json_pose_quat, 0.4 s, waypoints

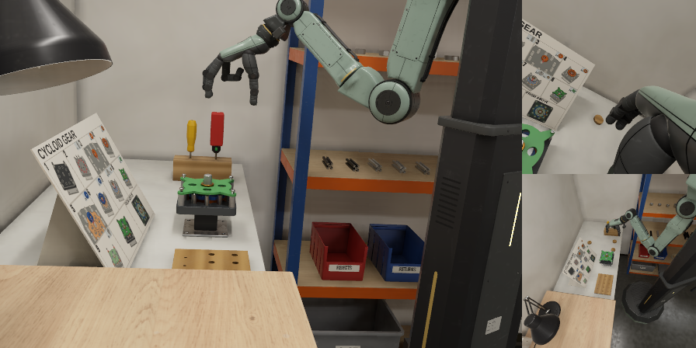R 472 282 325, 4 6 -100, 66 74 8, 100, tips 20 -4 149, 30 113 150, 8 116 150, -13 49 79. Base. Camera -734 949 487, 81 -52 -26, -52 -85 7
{"arm": {"position": [0.472, 0.282, 0.325], "rotation": [0.010, 0.356, 0.934, 0.037], "gripper": 0.100, "thumb": [0.020, -0.004, 0.149], "index": [0.030, 0.113, 0.150], "middle": [0.008, 0.116, 0.150], "ring": [-0.013, 0.049, 0.079]}, "base": [0.000, 0.000, 0.000]}

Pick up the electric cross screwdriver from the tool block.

{"arm": {"position": [0.540, 0.254, 0.313], "rotation": [0.013, 0.493, 0.870, 0.027], "gripper": 0.068, "thumb": [0.020, 0.014, 0.149], "index": [0.030, 0.097, 0.150], "middle": [0.008, 0.099, 0.150]}, "base": [0.000, 0.000, -0.001]}
